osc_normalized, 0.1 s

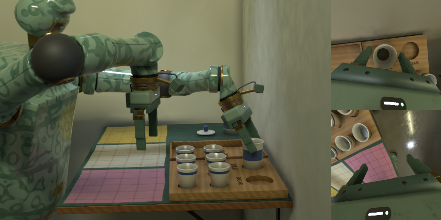R 457 -106 167, 0 0 -100, 0 -100 0, 110. L 707 125 91, 47 -6 -88, -15 -99 -1, 76. Base. Camera 734 -1165 467, -21 96 -21, 98 20 -4

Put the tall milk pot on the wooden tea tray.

[0.000, 0.000, 0.000, 0.000, 0.000, 0.000, -1.00, 0.000, 0.000, 0.000, 0.000, 0.000, 0.000, -0.37, 0.000, 0.000, 0.000]
